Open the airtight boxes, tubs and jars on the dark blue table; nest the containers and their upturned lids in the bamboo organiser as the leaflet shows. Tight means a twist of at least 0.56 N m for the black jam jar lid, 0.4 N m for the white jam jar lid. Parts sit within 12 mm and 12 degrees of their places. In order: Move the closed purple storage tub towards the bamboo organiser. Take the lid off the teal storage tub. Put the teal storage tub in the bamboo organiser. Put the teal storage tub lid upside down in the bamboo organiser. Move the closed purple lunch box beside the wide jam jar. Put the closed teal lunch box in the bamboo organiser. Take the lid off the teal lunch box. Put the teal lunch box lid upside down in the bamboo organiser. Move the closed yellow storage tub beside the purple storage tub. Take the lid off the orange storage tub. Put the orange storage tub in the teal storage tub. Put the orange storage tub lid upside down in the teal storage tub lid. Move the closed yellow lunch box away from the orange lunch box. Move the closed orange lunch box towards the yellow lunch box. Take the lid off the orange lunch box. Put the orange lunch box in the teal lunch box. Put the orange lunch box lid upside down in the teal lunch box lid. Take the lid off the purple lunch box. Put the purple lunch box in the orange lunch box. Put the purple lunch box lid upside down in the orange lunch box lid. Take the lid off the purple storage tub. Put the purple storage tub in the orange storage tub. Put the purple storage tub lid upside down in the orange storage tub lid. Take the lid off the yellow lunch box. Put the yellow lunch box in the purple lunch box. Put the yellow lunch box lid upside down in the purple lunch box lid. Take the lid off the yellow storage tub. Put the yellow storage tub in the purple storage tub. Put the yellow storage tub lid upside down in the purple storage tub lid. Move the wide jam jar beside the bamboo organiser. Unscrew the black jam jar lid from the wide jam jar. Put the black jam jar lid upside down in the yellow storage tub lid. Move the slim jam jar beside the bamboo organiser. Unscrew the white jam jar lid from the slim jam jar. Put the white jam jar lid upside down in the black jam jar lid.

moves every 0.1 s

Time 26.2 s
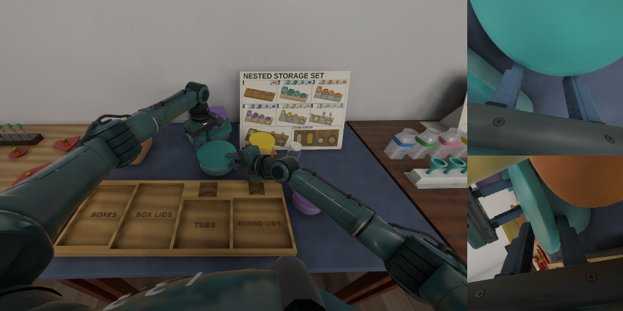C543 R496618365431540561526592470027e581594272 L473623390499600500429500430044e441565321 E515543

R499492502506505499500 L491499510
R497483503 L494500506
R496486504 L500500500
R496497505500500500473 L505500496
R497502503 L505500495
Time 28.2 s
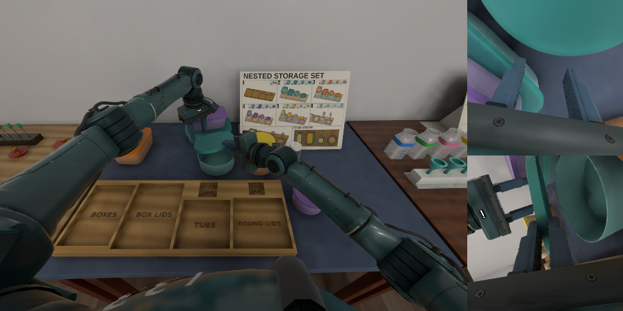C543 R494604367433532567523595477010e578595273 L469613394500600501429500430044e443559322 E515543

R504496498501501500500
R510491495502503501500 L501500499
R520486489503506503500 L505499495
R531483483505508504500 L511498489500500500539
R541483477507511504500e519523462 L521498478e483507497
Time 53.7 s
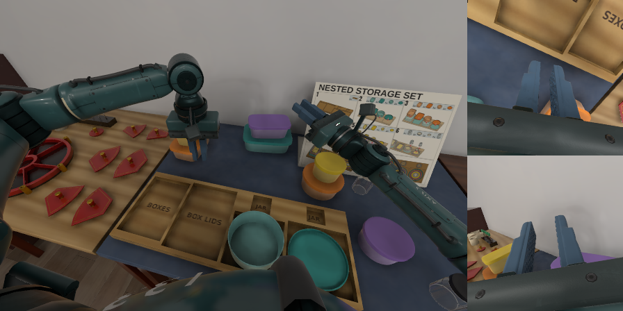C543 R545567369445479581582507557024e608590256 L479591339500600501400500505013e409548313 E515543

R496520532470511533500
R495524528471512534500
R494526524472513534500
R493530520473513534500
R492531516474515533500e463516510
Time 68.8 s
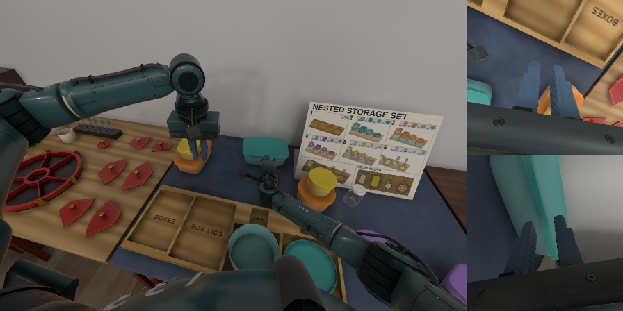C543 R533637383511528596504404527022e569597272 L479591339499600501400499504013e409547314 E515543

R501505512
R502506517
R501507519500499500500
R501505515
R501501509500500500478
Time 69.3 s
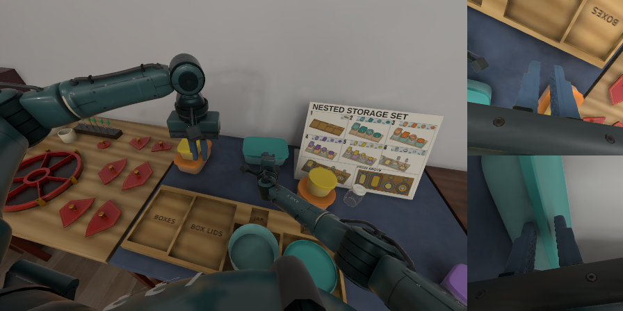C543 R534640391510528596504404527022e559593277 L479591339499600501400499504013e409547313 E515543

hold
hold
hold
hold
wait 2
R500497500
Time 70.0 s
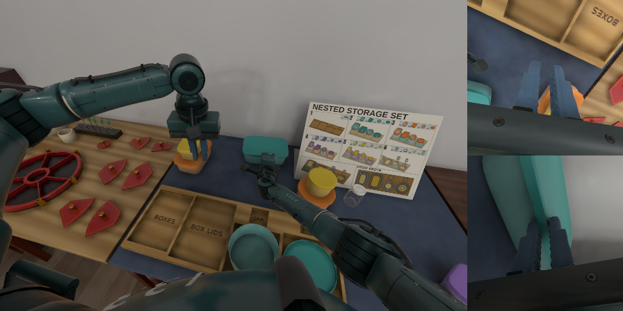C543 R533639392510527596504404527011e558592278 L479591339499600501400499504013e409547314 E515543

R500492499501500500500
R500485498502500500500
R500480497503500500500e518500499
R500481498
R500485500
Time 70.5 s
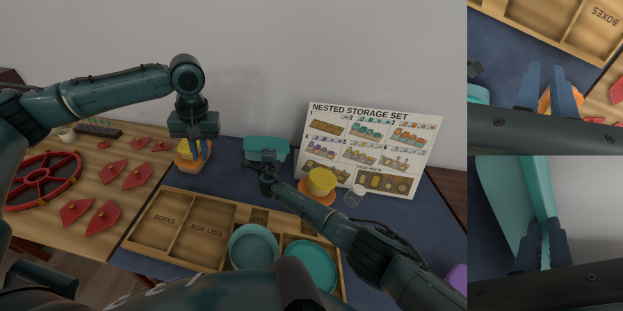C543 R533632391510525596504403525010e565593277 L479591339499600501400499504013e409547313 E515543

R500491501
hold
hold
hold
R496495499501499500500 L492501499500495500531
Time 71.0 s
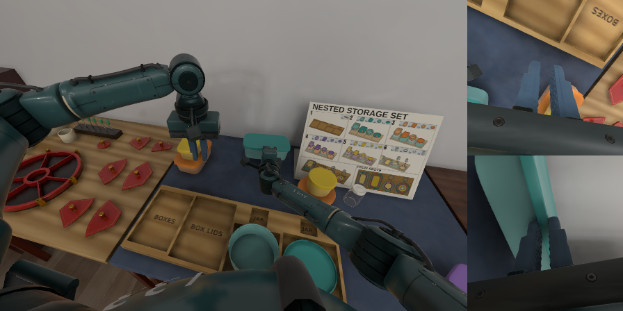C543 R533629391510525596504403524010e566592277 L479591339499600501400499503013e409547313 E515543

R491489498501497501500 L482502498500488500500
R480483495502492502500 L468503496500478500500
R468477493503487503500 L456504495500470500500
R455474488504483504500 L446506494500464500500
R446472484504480505500 L440507493499460500500
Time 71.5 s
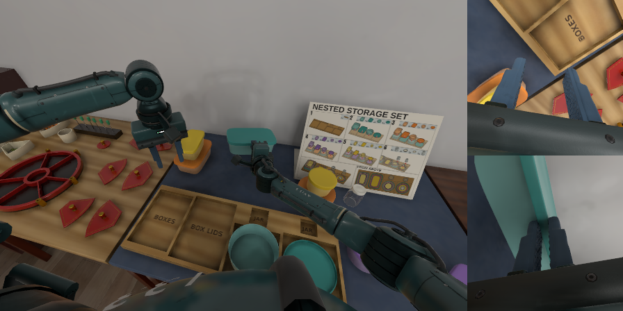C543 R516618386487520597504402521010e571592277 L456594336500600501412500452044e393547302 E515543

R444471480504478505500e509494503 L439506493499459500500
R445470476504478504500 L440506493500459500500
R447473472504478503500 L444506493500462500500
R448477467504477503500 L451505494500467500500
R450483463503476502500 L464503496499476501500
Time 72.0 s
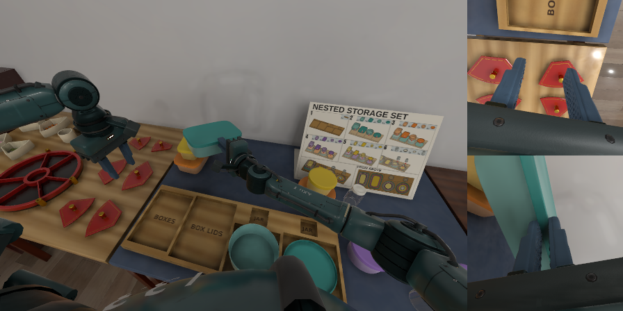C543 R486603371446511583503401516010e575589278 L427597333500600501464501407044e377545278 E515543

R451490458503476501500 L478502498499485501500
R455499454503476500500 L490501499500493501500
R458508451502476498500 L497500500500498500500
R464516450501477496500
R469523449501477495500 L500500500
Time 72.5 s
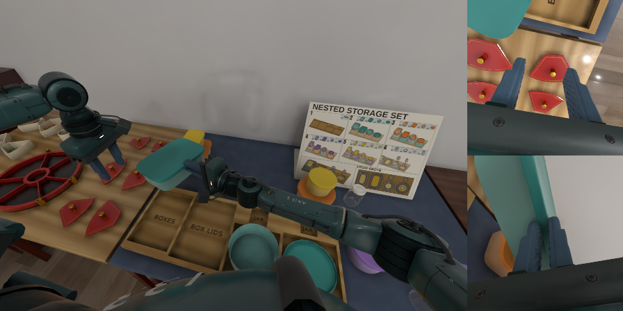C543 R463607344415512551493401511010e575589279 L422597333500600500474500403044e375544274 E515543

R476530450501479493500
R482534453501482492500
R488532463501485493500
R493527474500489494500
R497519485
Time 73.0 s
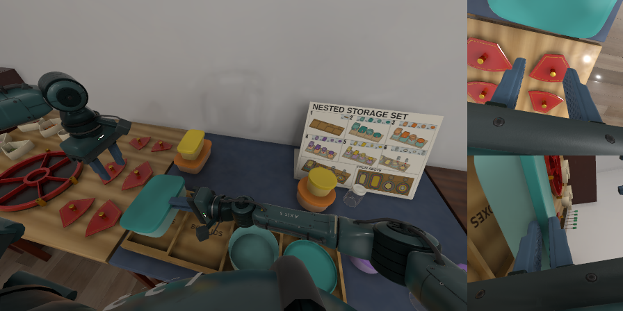C543 R456623323406523525478403506010e573590278 L422597333500600500474500404044e375544274 E515543

R499511495500498499500
R500505499
hold
hold
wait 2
R500502501
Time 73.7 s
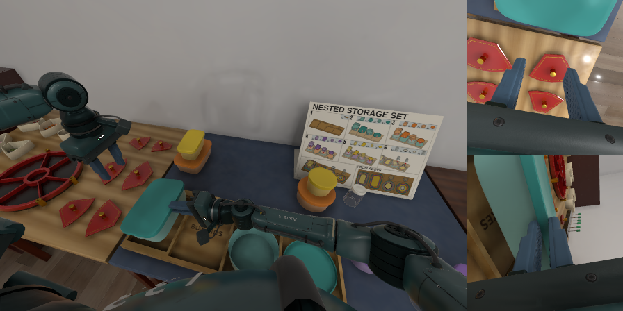C543 R456625323406524524477403506010e572591277 L422597333500600500474500404044e375544274 E515543

R500506501500501501500 L500501500
R500511500 L500507500
R501515500499500499500 L500515500
R503518499498500495500 L500525500
R504518498498500492500 L500532500
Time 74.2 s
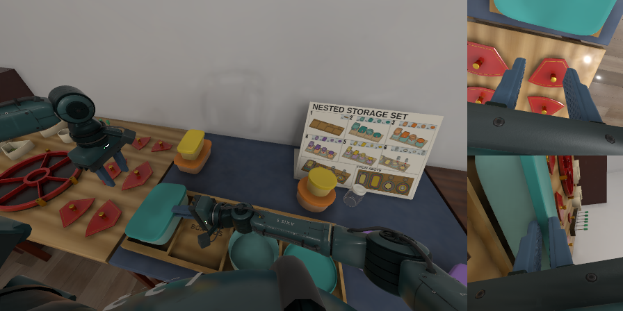C543 R456632323407527525474404507010e571593276 L422606333500600500474500404044e375545274 E515543

R505517498497500491500 L500535500
R504514499497500491516 L500535501
R502508500 L500535500
R501503501499501498500 L500533500
R502500501500506499500 L500526500
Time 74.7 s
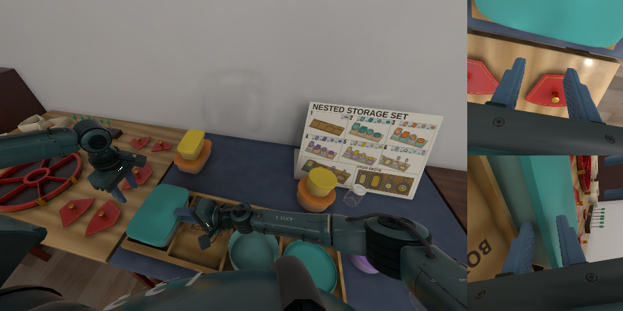C543 R458637323410536526466407511026e571588280 L423625333500600500474500404044e376548277 E515543

R503499501500512499500 L501519500
R503499502500516499500 L501515499
R503499502500515500500 L502514499
R502499501500509500500e499498501 L503513499
L504512499
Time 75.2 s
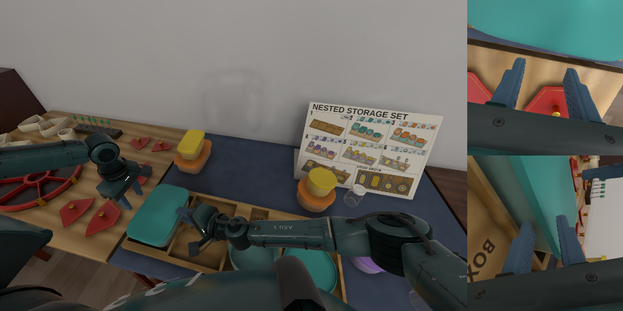C543 R459637323419537545468407518026e571586281 L424633333500600500474500404044e377551279 E515543

L502508499
hold
R500500500
hold
L500501501
R498500501 L499507502
R496501502500501500500 L499513502
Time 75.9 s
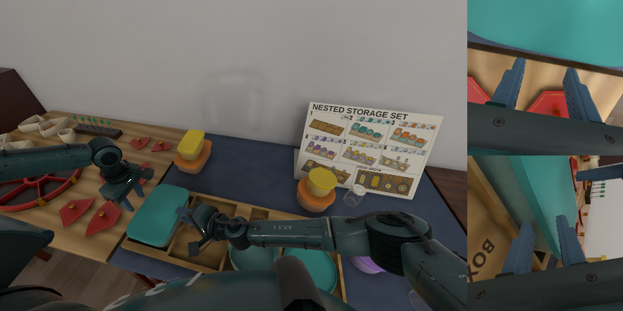C543 R459637323418537545468407518026e571586281 L424636333500600500474500403044e378552280 E515543

R494501502 L499514501501501500500
R494499502 L499510501
R496495501 L499505500500500500500
R499493500 L501502499
R498495500 L505500498e501498503
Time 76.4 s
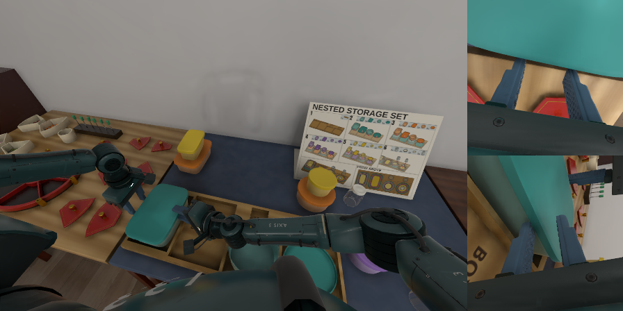C543 R457635324419537545468407519027e569585283 L424641333500600501473501404044e379553281 E515543

R496498501 L509500497e502497505
R494498502 L511499498e503501505
R491496502 L514500496
R488495501502499500500 L517500495
R485494501504499500500 L518500495
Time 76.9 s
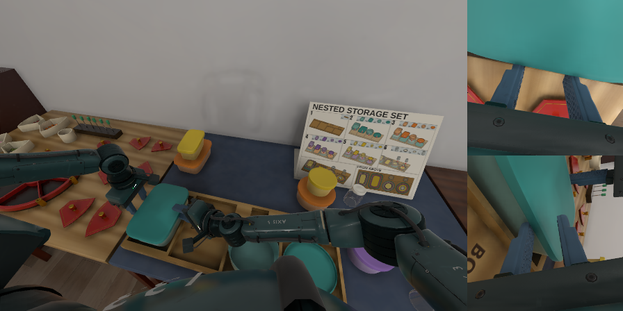C543 R457635325420539546465408519028e568582284 L426640333498600502474501403044e379553283 E515543

R483493500507500497500
R483493500510500494500
R482493500511500493500
R484493499510499494500e478488507
R488494499504496501500e492499501 L514501496
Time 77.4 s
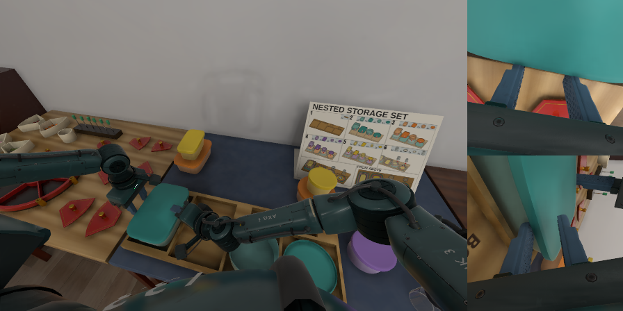C543 R456635324428545553450414506029e561572290 L426640333497600502475501403044e380553283 E515543

R492495498496493509500 L510501497
R494498497492489512500 L506501498
R495500497490487513500 L501500500
R496500497491486511500 L495500502
R497498499494487507500 L489501503
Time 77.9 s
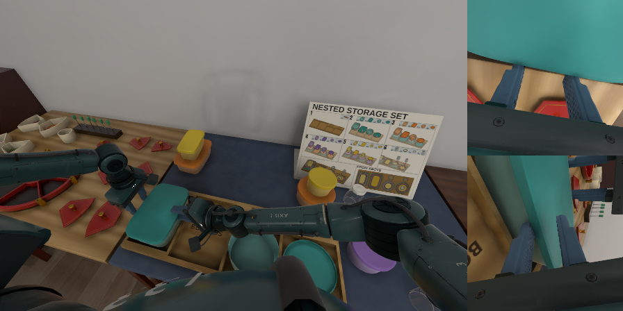C543 R456635323413539531462408510027e569582284 L425640333500600501473501404044e379553282 E515543

R497491500497493504500 L488501503
R496483500499498502500 L494500502
R494488501 L501499500
R493498502500500500473 L506500498
L506500498
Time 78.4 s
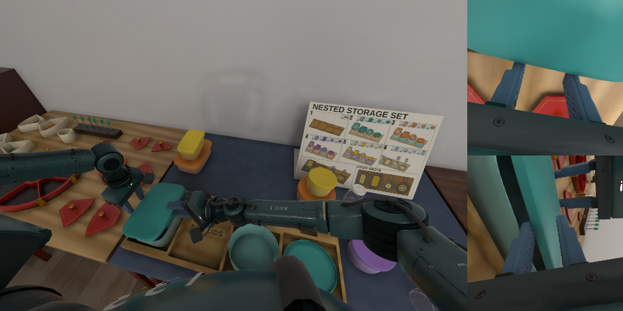C543 R453630323410537524465407510026e567581285 L424640333500600501473501404044e379552281 E515543

hold
hold
hold
hold
R501501500 L499500500
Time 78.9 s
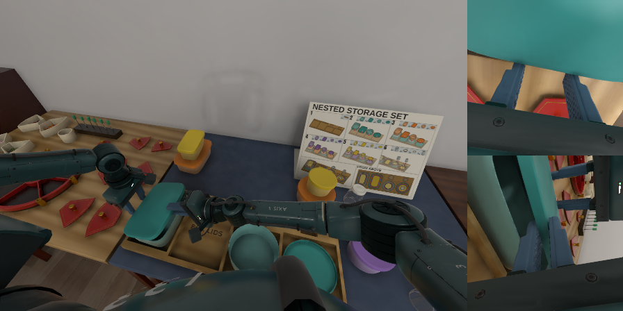C543 R453630324410536524466407510011e567582285 L424640333500600501473501404044e379553282 E515543

R500498500500500500500 L496496501
R500493500 L492493502
R500487500500500501500 L493491502
R499482501501500502500 L496491502
R499483501501500503500 L498487501
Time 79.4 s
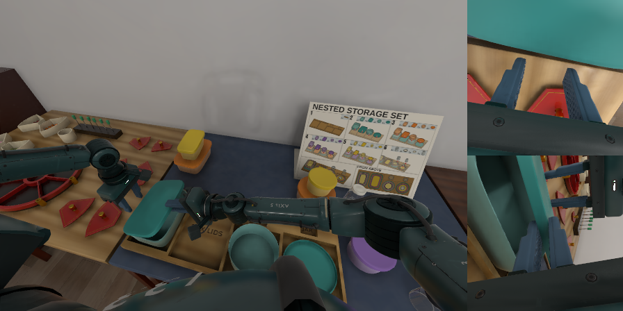C543 R453624324409533525468406509010e569579286 L422637334500600501473501404044e378551280 E515543

R499488500 L497483501
R500494500 L497485501
L498491500
L500496500
hold
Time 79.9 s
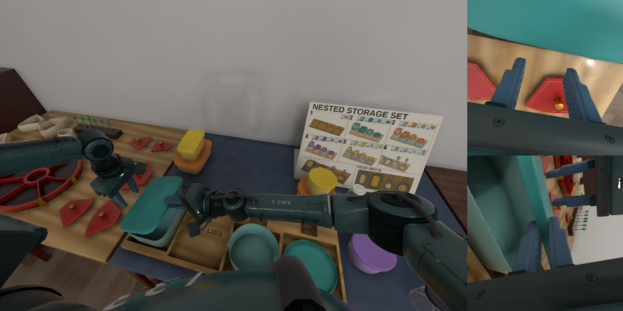C543 R453621324409532525469405509010e570578286 L420630334500600501473501404044e377549277 E515543

hold
R502496500495502503500 L500492500500500500540
R505491500487505506500 L500482500500500500540
R510484501477510510500 L500469500500500500540
R513478502469513514500 L500460500500500500540
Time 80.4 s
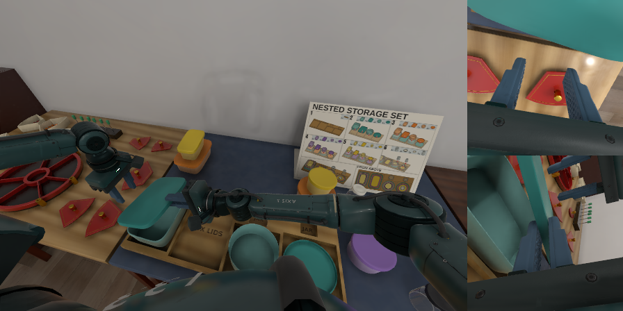C543 R455617324408529527479407530010e573578286 L421623334500600501473501404044e376547275 E515543

R516475502462515517500 L500455501500500500540
R517475502458516519500 L500456500500500500537
R518478502458515520500 L500467500
R518482503458514521500 L502479500499499500500
R518488503457513523500 L509490499499494500500
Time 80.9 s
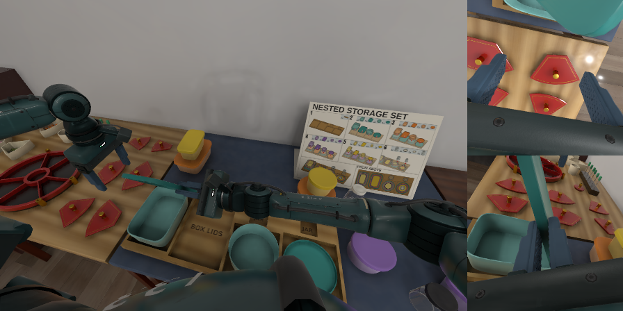C543 R465605325408520534523458588010e585579281 L421603334500600501474501403089e375545273 E515543

R518494502457513523500 L519497499500486500500
R518501502458512523500 L534500497500476500500
R518505502458510524500 L548500496500466500500e514505531
R518507503459509525500 L556499495500460500500e520505537
R517507502460508525500 L559499495500457500500e526506541
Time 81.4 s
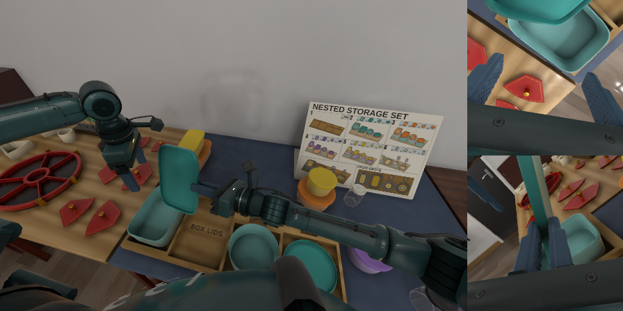C543 R475605327409509541540548578010e591591270 L441601332500600501524502403090e381547286 E515543

R517508502459507525500 L561500494499455499500e532507543
R517508502459506526500 L560501494499456499500
R517509502462505525500 L550503495500463500500
R515507502467504523500 L537506497500472500500
R511505501475503517500 L521507498500483499500
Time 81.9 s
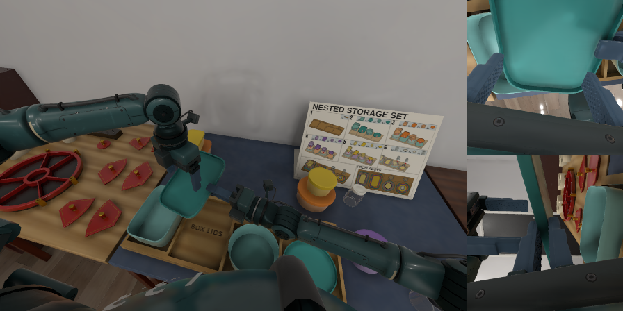C543 R484610328412499547508598517010e595594264 L470602329499600501583502444090e398551306 E515543

R507504501484502511500 L509506499500492499500
R503502500492501506500 L503504499
hold
hold
hold
R500500500500500500500 L500503501
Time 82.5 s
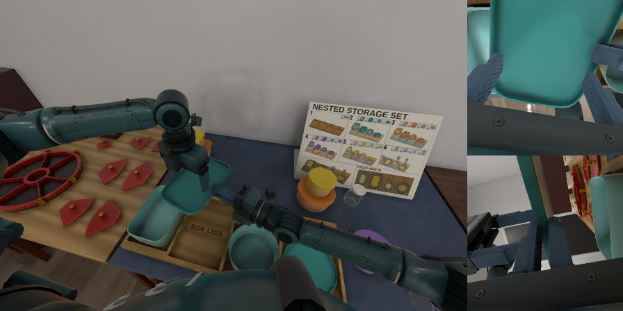C543 R486611328413497549498600501010e596594263 L472604329500600501586501450090e400553307 E515543

L499508501
L499512500
L499513500
L500510500
L501506500
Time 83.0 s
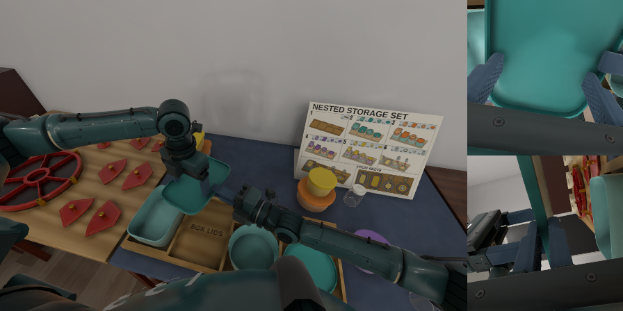C543 R486611328413497549498600501010e596594263 L472610329500600501586501449090e400555307 E515543

L500503500
L499502500500500501520
hold
hold
hold
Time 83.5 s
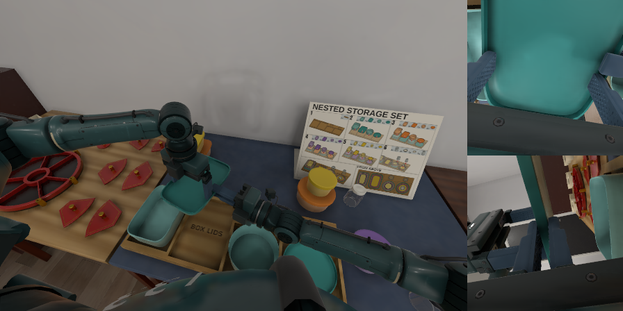C543 R486611328413497549498600501010e596594263 L472611329499600501586501449107e400555307 E515543

hold
hold
R500500500500500500521 L500500500
hold
hold
hold
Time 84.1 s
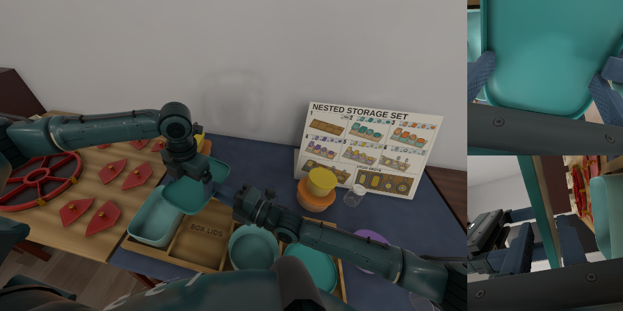C543 R486611328413497549498600501031e596594263 L472611329499600501586502449107e400555307 E515543

hold
hold
R503500498
R508500495
R516500490
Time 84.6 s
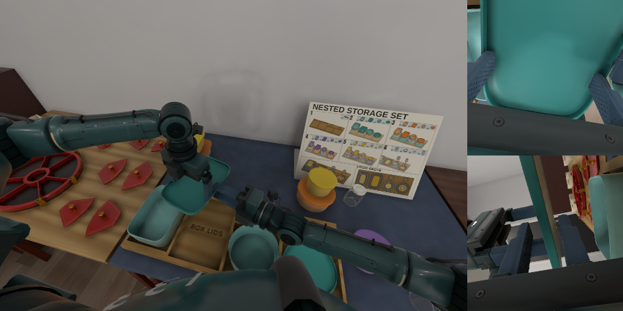C543 R489611327413497549498600501031e598594262 L472611329499600501586502449107e400555307 E515543

R525500485
R532501482 L501503498500499499500
R536500480 L502509494500497499500
R536500480 L504519487500494500500
R534500481 L507530479500492500500
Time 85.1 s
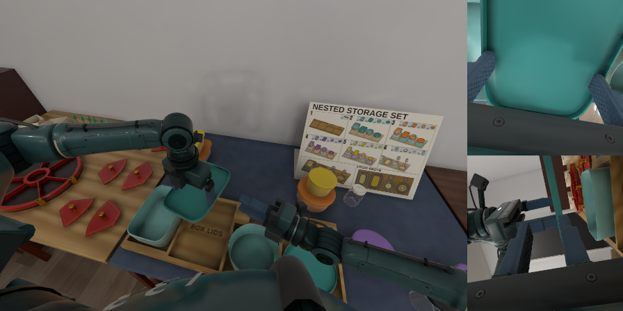C543 R507611316413498549498600501031e613587252 L474617325500600501589501455107e400557306 E515543

R528501484 L509538474500490500500e505516500
R519501489 L510543471500488500500e507519500
R510500494 L509541474500489499500
L507535479500491499500
L504526486500494500500
